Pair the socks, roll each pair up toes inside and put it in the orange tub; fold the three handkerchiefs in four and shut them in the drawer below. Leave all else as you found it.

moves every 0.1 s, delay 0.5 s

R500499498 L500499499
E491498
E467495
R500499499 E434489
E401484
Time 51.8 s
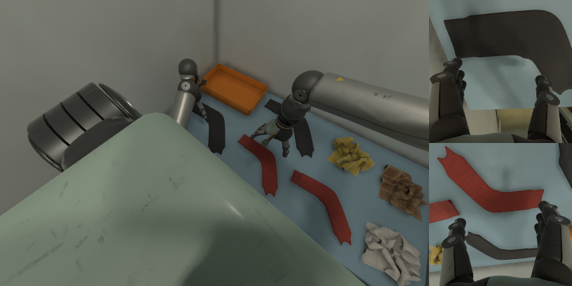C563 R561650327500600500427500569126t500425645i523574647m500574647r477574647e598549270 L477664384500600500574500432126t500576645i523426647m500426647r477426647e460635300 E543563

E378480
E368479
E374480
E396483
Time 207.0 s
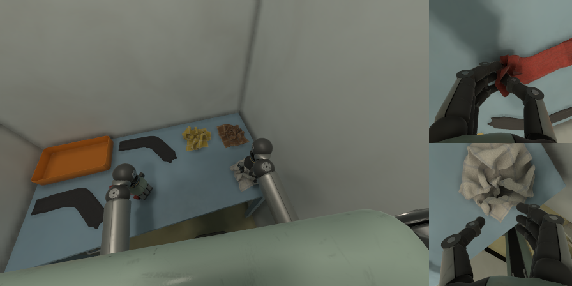C555 R546684334499600500590501456057t500462645i523537647m500537647r477537647e566640248 L413696317493600503408493538003t500508643i523492645m500487647r477494645e441640228 E491554

L492507503498494492500
L495507501499495494500
L497506500499497496500r500502500
hold
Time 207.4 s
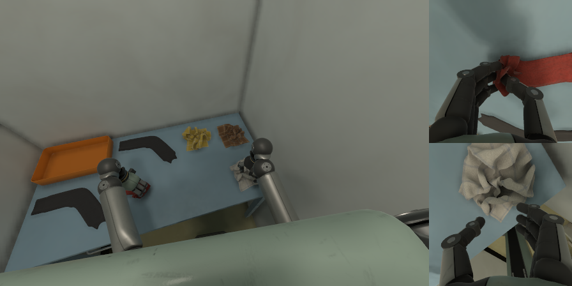C555 R546684334499600500590501456057t500462645i523537647m500537647r477537647e566640248 L409696319513599497404513526003t500508643i523493645m500487647r477494645e448638245 E491554

L499501499
Lt500494497m500509497
Lr500502499
hold
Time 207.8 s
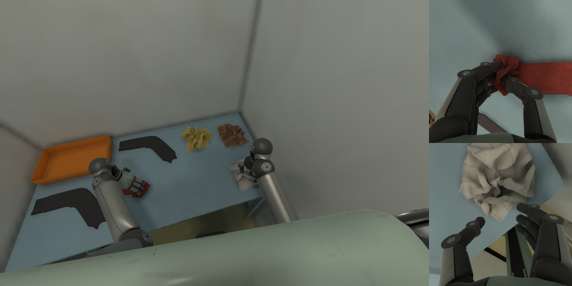C555 R547683334499600500590501456057t500462645i523537647m500537647r477537647e567640247 L405699321528596495405529516003t500508643i523493645m500487647r477494645e446636255 E491554

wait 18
L502499499500501499500
L504498498500502498500
L505497497500502497500
L506496496500503496500
L508495496499504495500
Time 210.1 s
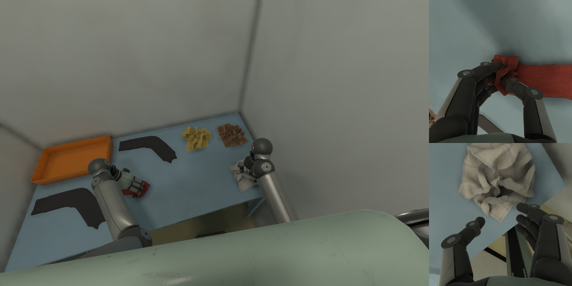C555 R546683334499600500590501456057t500462645i523537647m500537647r477537647e566640248 L404701321530595495406531514003t500507643i523494645m500487647r477495645e445636256 E491554

L508495495499505495500
L507496495499504495500
L506497496499503496500
L505497497500503497500e499500500
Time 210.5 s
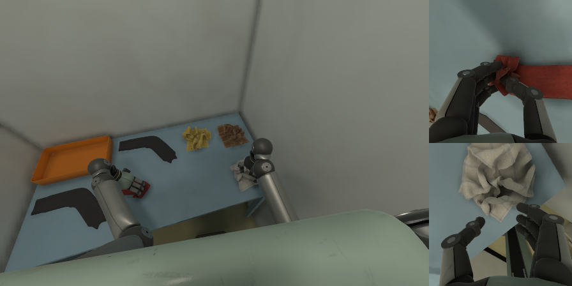C555 R547683334499600500590501456057t500462645i523537647m500537647r477537647e567640248 L406700321533594494407534516003t500508643i523494645m500487647r477495645e446636257 E491554

L504497497500502498500
hold
hold
hold
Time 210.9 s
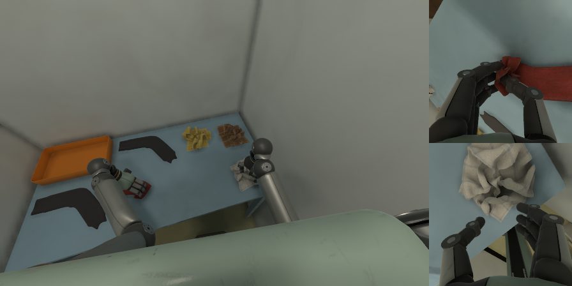C555 R546683334499600500590501456057t500462645i523537647m500537647r477537647e566640248 L409698319539591491411540521003t500507643i523494645m500487647r477495645e447635259 E491554

L499499500500499498500
L498499500499498496500
L497498500499496495500
L496498500499495494500
L494498500498494493500
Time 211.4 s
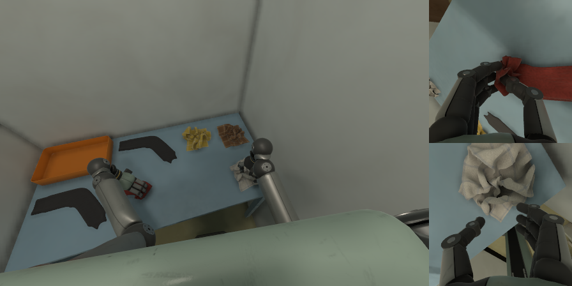C555 R547683334499600500590501456057t500462645i523537647m500537647r477537647e567640248 L411697318542590489413543523003t500507643i523494645m500487647r477495645e447635259 E491554

L493498501498494492500
L493499501498494492500
L493500501499494492500
L491500501499494491500
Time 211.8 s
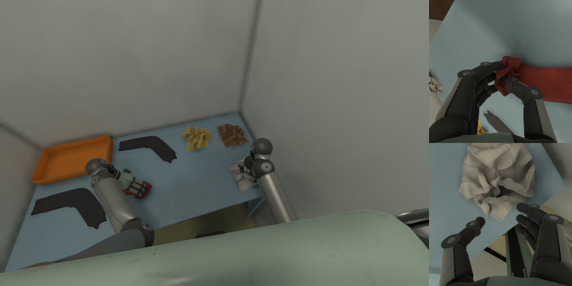C555 R547684334499600500590501456057t500462645i523537647m500537647r477537647e567640247 L410697318547588490415548520003t500507643i523494645m500487647r477495645e446634261 E491554

L490500501499495492500
L490500501499496493500
L491500502500496493500
L493499502500496495500
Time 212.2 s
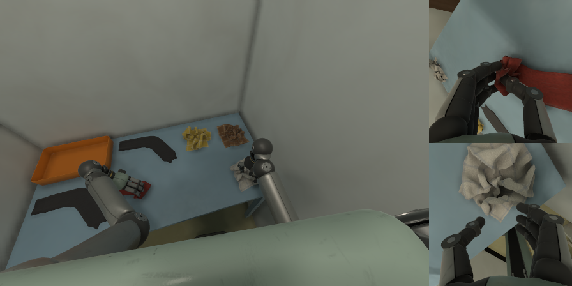C555 R547683334499600500590501456057t500462645i523537647m500537647r477537647e567640247 L407697319556582492419557512003t500507643i523494645m500487647r477495645e441632266 E491554

L496499501500498497500
hold
L500499499
hold
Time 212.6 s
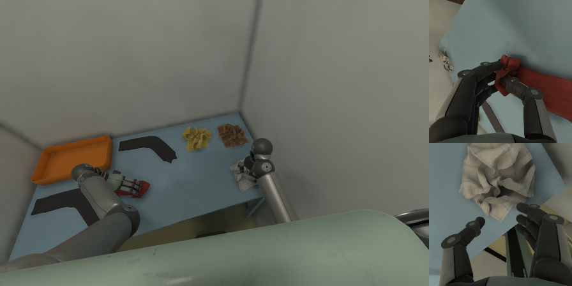C555 R547683334499600500590501456057t500462645i523537647m500537647r477537647e567640247 L403697320568573496427568504003t500507643i523494645m500487647r477495645e434629271 E491554

hold
hold
hold
hold
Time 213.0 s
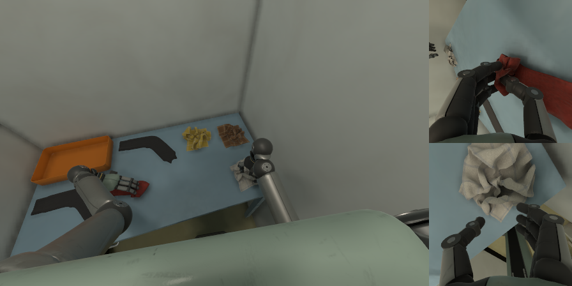C555 R547683334499600500590501456057t500462645i523537647m500537647r477537647e567640247 L401697321572569498431572502003t500507643i523494645m500487647r477495645e429627273 E491554

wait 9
L500499499500499499500
L498500499500498498500
L497501499500498497500
L496502500500498497500
L496503500501497497500
L495502500501497496500
L495501500500497496500
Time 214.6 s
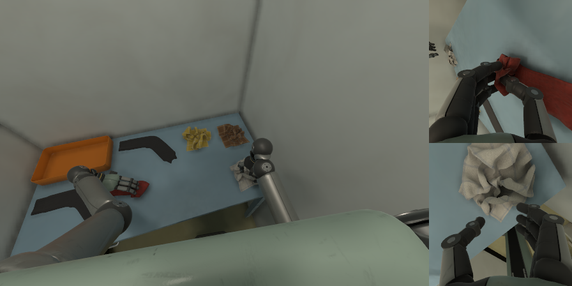C555 R547683334499600500590501456057t500462645i523537647m500537647r477537647e567640247 L401697321573569499431573501003t500507643i523494645m500487647r477495645e429627273 E491554

L495502499500497497500
L496502499500497498500
L496501500500498498500
L495501501501498499500
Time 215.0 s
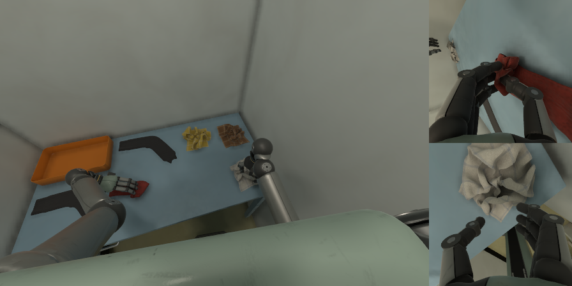C555 R547683334499600500590501456057t500462645i523537647m500537647r477537647e567640247 L399699321576565502435576499003t500507643i523494645m500487647r477495645e425626273 E491554

L495501501501498499500
L496501500
L496501500500499499500
L496501500500498499500
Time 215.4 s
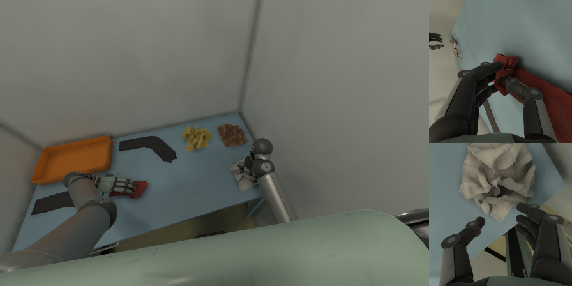C555 R547683334499600500590501456057t500462645i523537647m500537647r477537647e567640247 L397700321579561505439579496003t500507643i523494645m500487647r477495645e419624274 E491554

L497500500
L497500500500499500500
hold
hold
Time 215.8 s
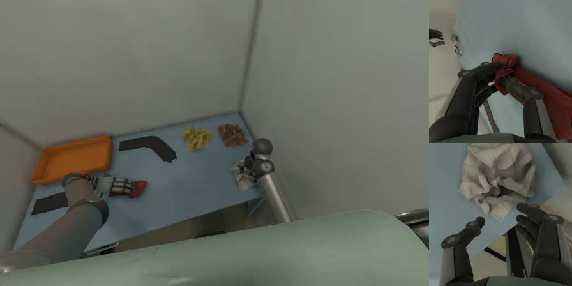C555 R547683334499600500590501456057t500462645i523537647m500537647r477537647e567640247 L394701322580560507441580495003t500507643i523494645m500487647r477495645e414621274 E491554

hold
hold
hold
L501498498
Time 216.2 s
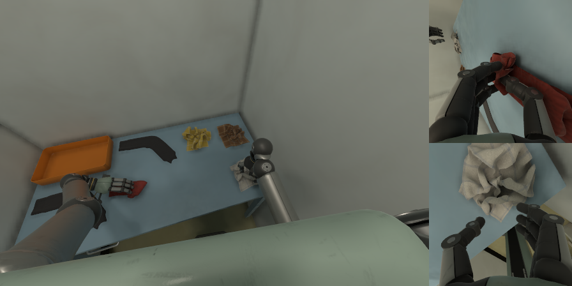C555 R547683334499600500590501456057t500462645i523537647m500537647r477537647e567640247 L392701322580559509442581494003t500507643i523494645m500487647r477495645e409620273 E491554

hold
hold
hold
hold
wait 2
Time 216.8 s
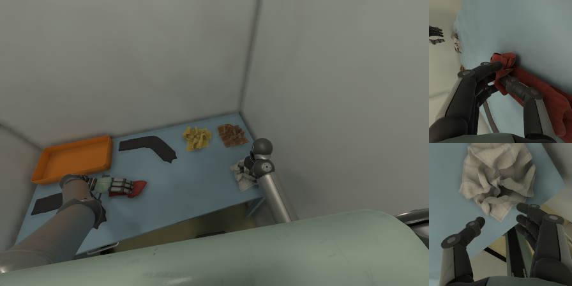C555 R547683334499600500590501456057t500462645i523537647m500537647r477537647e567640247 L392701322580559509441581494003t500507643i523494645m500487647r477495645e410620273 E491554

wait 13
L499499499500500501500
L497499499500499502500
L496499499500499503500
L497499500500499503500
L496499500500499504500
L496500499499500505500
L496500499499500506500
L496500499499500507500
L497500499499500507500
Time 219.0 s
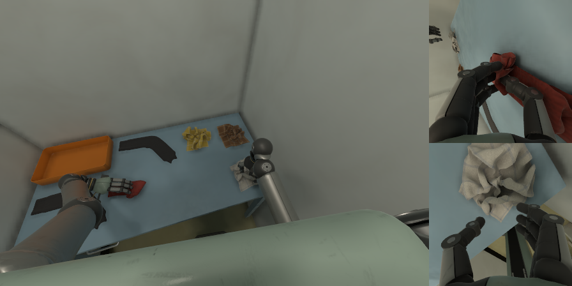C555 R547683334499600500590501456057t500462645i523537647m500537647r477537647e567640247 L391701322579561509439579493003t500507643i523494645m500487647r477495645e410620273 E491554

L498500499499500507500
L498499500500500505500
L499499500500500503500
L500499499
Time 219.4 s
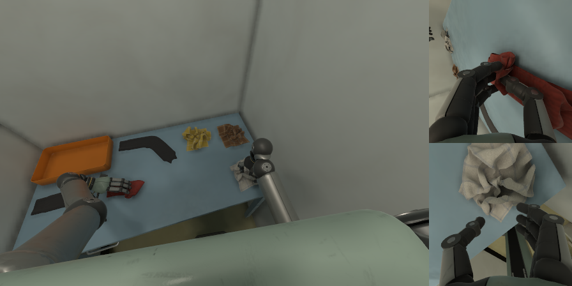C555 R547683334499600500590501456057t500462645i523537647m500537647r477537647e567640247 L389702322574567509434575492003t500507643i523494645m500487647r477495645e413622273 E491554

hold
hold
hold
L502499499499500507500t500495498i500501500m500508497r500501500
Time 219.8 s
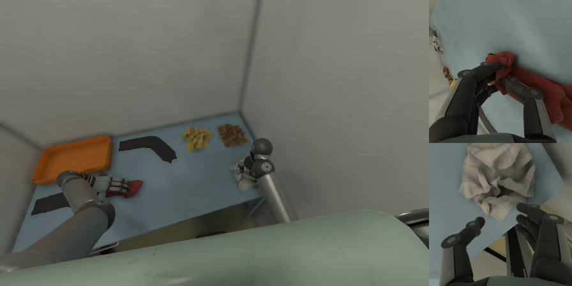C555 R547683334499600500590501456057t500462645i523537647m500537647r477537647e567640247 L387702322568573508428568491003t500507643i523494645m500487647r477495645e418624273 E491554

L503497499498500514500t500499500i500498501m500505498r500498501
L504497499498500516500t500505502i500495501m500502499r500494502
L502498499498500516500t500506502i500495501m500501499r500494501
L499499499498500516500t500510502i500492501m500498499r500490501
L497499499498500515500t500506501i500497500m500500499r500496500
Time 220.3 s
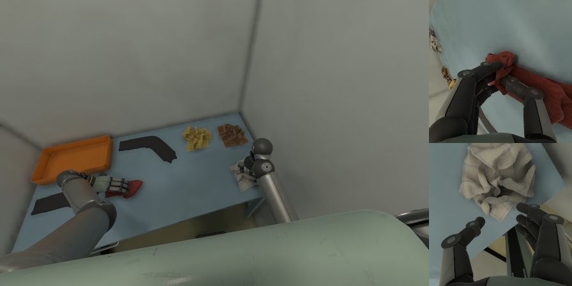C555 R547683334499600500590501456057t500462645i523537647m500537647r477537647e567640247 L387702322567574508426567491003t500507643i523494645m500487647r477495645e419624272 E491554

L497500499499500515500t500506500i500496500m500497499r500495500
L497499499499500514500t500502500i500498500m500499500r500499500
L497499499499500511500t500505500i500495500m500495500r500495500
L497498499499500509500t500503500m500497500r500498500
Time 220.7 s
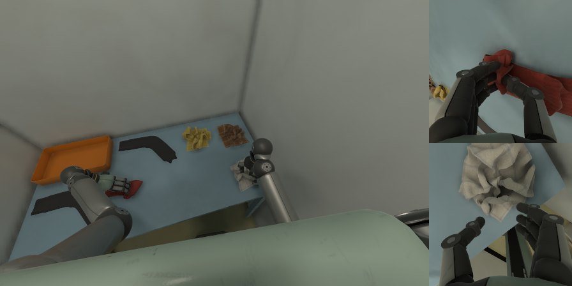C555 R547683334499600500590501456057t500462645i523537647m500537647r477537647e567640247 L387702322551586506415551489005t500510644i523491646m500487647r477492646e430630267 E491554

L497496499499500508500t500505500i500493500m500494500r500495500
L499492499499500508500t500507500i500491500m500491500r500493500
L502486499499500509500t500509500i500491500m500488499r500491500
L506481500499500511500t500502500i500499500m500498500r500498500
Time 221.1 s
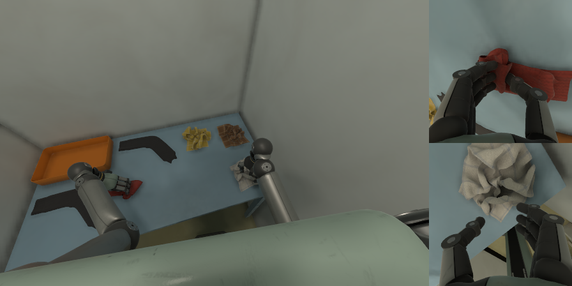C555 R547683334499600500590501456057t500462645i523537647m500537647r477537647e567640247 L386702322530595504405530488014t500517645i523486646m500485646r477486646e436634259 E491554

L510480501499500513500t500502500i500500501m500501500r500498500
L511484500498500513500i500501500m500504500
L508492499499500509500
L503497500
